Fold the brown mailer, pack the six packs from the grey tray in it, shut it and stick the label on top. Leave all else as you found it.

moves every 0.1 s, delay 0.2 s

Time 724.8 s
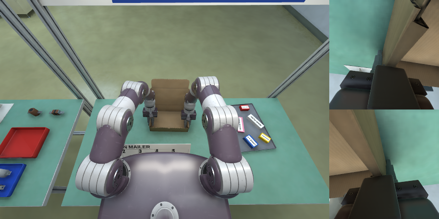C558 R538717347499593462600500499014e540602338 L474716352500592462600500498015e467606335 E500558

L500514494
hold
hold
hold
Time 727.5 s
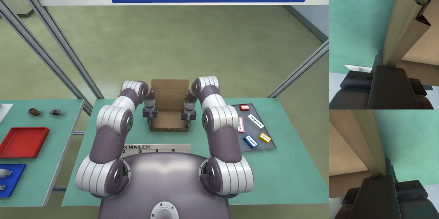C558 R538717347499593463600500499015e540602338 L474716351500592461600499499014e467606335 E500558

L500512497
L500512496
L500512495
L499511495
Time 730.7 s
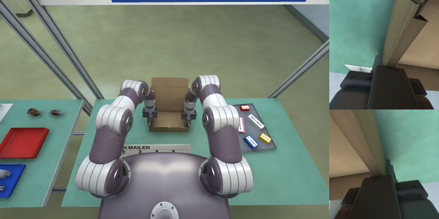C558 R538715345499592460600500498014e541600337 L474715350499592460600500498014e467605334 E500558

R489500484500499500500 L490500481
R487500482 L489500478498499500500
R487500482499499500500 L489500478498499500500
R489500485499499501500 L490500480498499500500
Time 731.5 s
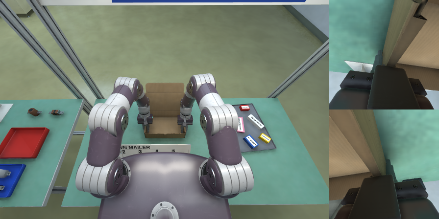C558 R531715335500591460600500501013e535597335 L467716338501592461600499501014e463599332 E500558

hold
B500499500
B500493500
B500480500
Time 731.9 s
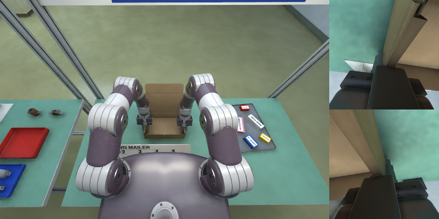C558 R531715334500592460600500501013e534596335 L467715337501592461600500501014e462598332 E500558

B500466500
B500454500
B500446500
B500441500
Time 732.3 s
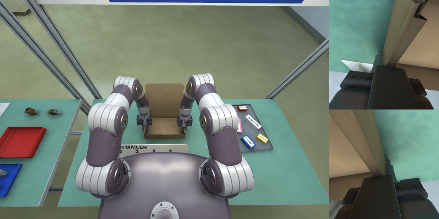C558 R533715334501592460600500501013e538597335 L469716337501592461600499501014e466598332 E500558

B500440501
B500443501
B500449500
B500459500
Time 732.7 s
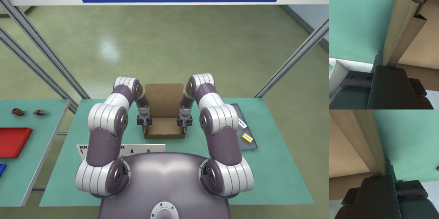C558 R531715334500592460600500501013e533596335 L466716337501592461600500502014e462598332 E500558

B500471500
B500484500
hold
hold
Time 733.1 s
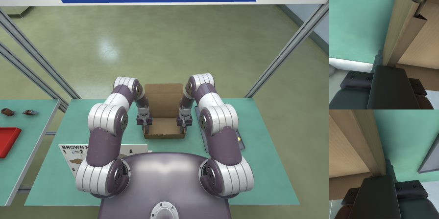C558 R530715334500592460600500501013e532596335 L466716337501592461600500502014e460598332 E500558

hold
hold
hold
R500500500499500500515 L502500497498500500515
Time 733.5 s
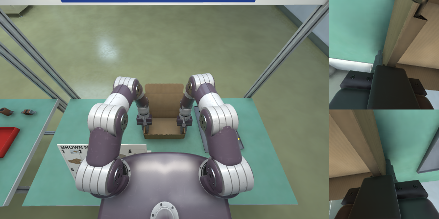C558 R531715334500592460600500501013e534596335 L467716337501592461600499501014e463598332 E500558

hold
R500501500 L501499497498500500500
R501499501 L500497498
R500493501501499500500 L500491498501500500500
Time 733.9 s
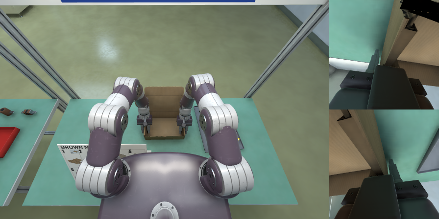C558 R531715334500591460600500501028e534597335 L467716337501592460600500501029e463599332 E500558

R500485502503499500500 L500484500503500500500
R499472503507500500505 L500472502506500500500
R500463504509500500500 L499463503509500500505
R502462504510500500496 L497462504511500500500
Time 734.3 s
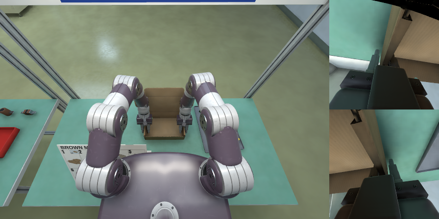C558 R531714334501592460600500502028e534594334 L467713336501592460600500501029e463595331 E500558

R508464504512500501500 L492466504511500500500
R525469502512500500500 L474473503510500500497
R543474501512500500505 L457478501510500500494
R550482504511501500500 L452479502511502500500
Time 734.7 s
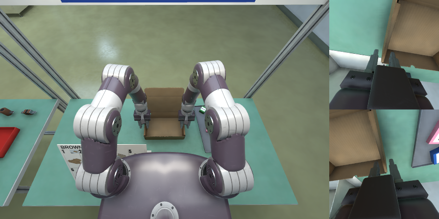C558 R531699337500597474600500501030e536575328 L466698339501597474600499501034e461576325 E500558

R551491507509503499514 L456479503510507501491
R551502512506506499500 L463477505507516500500
R549512515503507499514 L471476507504526500491
R547520516502508499500 L476477508502531500500
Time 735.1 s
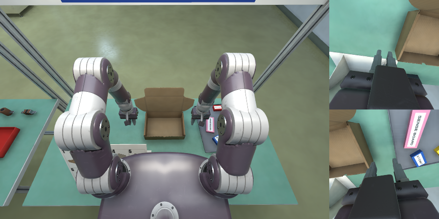C558 R552689340499600494600501499049e551565322 L446687340501600492600499497019e448565318 E500558

R544523516502508498514 L479478508502532500491
R538520514502506498500 L482481505502529500500
R529515510502504499500 L486485504501523500500
R517509505 L492491502500513500500
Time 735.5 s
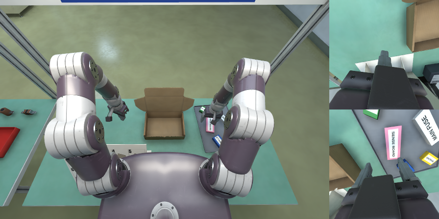C558 R572696347499600497599501488077e565573325 L435677344500600497589499455000e442558312 E500558

R506503501501501499500 L497497500500504500500
hold
hold
hold
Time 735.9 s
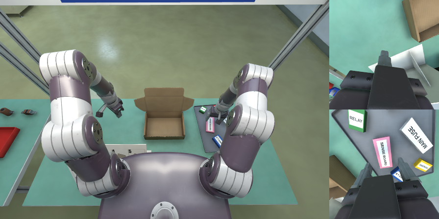C558 R580700350499600499599501484077e571578326 L431673345499600499577500437000e440555310 E500558

L500499499
R500500500
L499498498
R500500500
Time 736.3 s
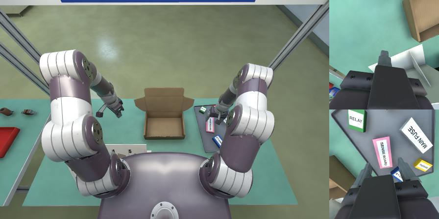C558 R580700350500600499599500484077e571578326 L431673345499600498578500437000e440556310 E500558

hold
hold
hold
R501511499500501500500 Le501503497
R503523498
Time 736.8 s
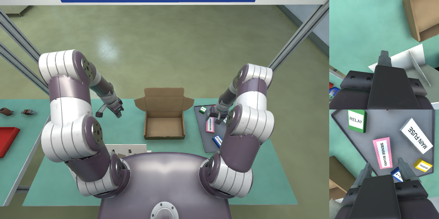C558 R580701350500600499599500484077e571578326 L431673345499600499578500437000e440555310 E500558

R503526498
R502525499
R500525499 L500500499
R500522499500500500491
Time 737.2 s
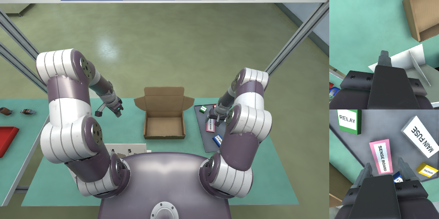C558 R581707350500600499599500483077e572584327 L431671345499600499578500437000e440554309 E500558

R500513499
R500506499
hold
hold
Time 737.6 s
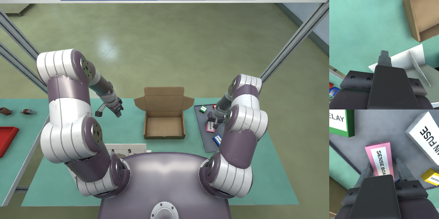C558 R581717350499600499599500483068e573593329 L431671345499600499578500437000e440554308 E500558

R499499499501500500480
R499499499
hold
hold
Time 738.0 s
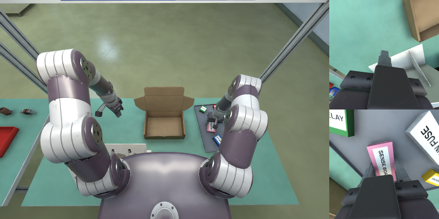C558 R581717350499600499599500483054e573593330 L431671345499600499578500437000e440554309 E500558

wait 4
R500489499
R500478499
R500473499
R499473499499499500500
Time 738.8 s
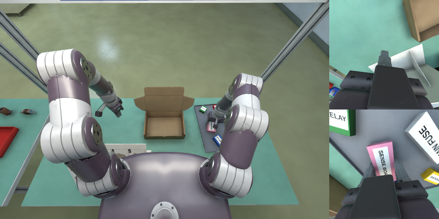C558 R581714350499600500599501483054e573592329 L431671345499600498578500437000e440554308 E500558

R498476499499494500500
R495480499500487500500
R491482500500476500500
R488483500500468500500
